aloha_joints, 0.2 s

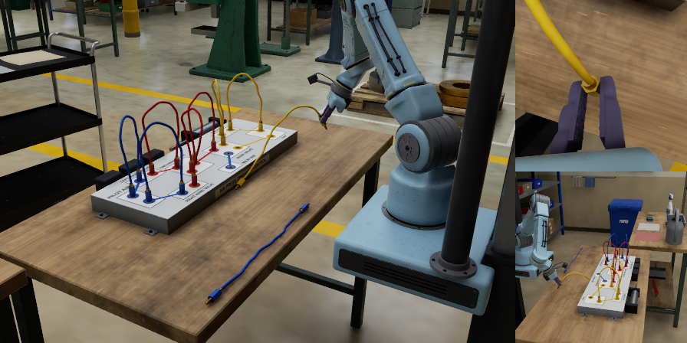R joints 30 41 -29 107 -98 -63 -112, 455 -338 132, 42 23 -88, 47 -88 -1, 14. Torso joints 570. Base. Camera -180 1164 685, 46 -79 -42, -86 -50 1
[0.516, 0.707, -0.515, 1.872, -1.718, -1.098, -1.955, 0.20, 0.570, 0.000, 0.000, 0.000]

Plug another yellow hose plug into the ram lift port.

[0.570, 0.735, -0.444, 1.809, -1.587, -1.100, -1.919, 0.00, 0.570, 0.000, 0.000, 0.000]
